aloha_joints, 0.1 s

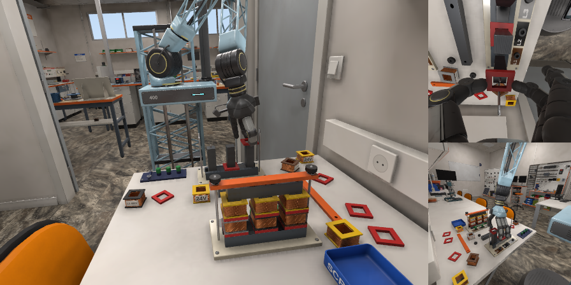R joints -68 39 -42 131 75 37 144, 457 318 147, -3 22 -98, -100 -3 2, 46, tips 0 -36 158, 30 95 176, 0 34 161, -30 94 176. Torso joints 535. Camera 1231 133 430, -94 7 -34, 9 99 -6
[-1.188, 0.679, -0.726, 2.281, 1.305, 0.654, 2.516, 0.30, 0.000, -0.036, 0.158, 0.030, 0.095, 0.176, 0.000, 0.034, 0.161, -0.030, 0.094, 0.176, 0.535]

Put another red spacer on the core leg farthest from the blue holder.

[-1.175, 0.694, -0.707, 2.282, 1.336, 0.645, 2.487, 0.20, 0.000, -0.030, 0.156, 0.030, 0.095, 0.176, 0.000, 0.024, 0.158, -0.030, 0.094, 0.176, 0.535]
